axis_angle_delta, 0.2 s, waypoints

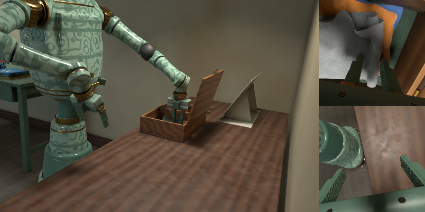R 365 -236 157, -2 44 -90, 100 -1 -3, 101. L 537 204 63, 1 -1 -100, 100 1 1, 31. Base. Camera 1009 -1023 516, -41 87 -28, 89 44 7

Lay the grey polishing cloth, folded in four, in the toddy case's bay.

right position: 0.0 0.0 0.0
left position: 0.0 0.0 0.3; rotation: -0.16 -0.99 0.00 1.0
base: 0.0 0.0 0.0
